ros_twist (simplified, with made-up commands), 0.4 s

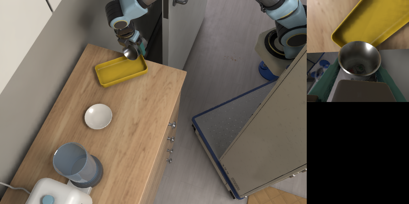R 680 -373 83, -18 -11 -98, 58 -81 -2, 65. Camera 866 265 992, -15 -40 -91, -90 43 -3

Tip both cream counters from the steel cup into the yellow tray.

twist: {linear: {x: 0.015, y: 0.013, z: -0.029}, angular: {x: -0.40, y: 0.53, z: 0.01}}
gripper: {position: 0.056}
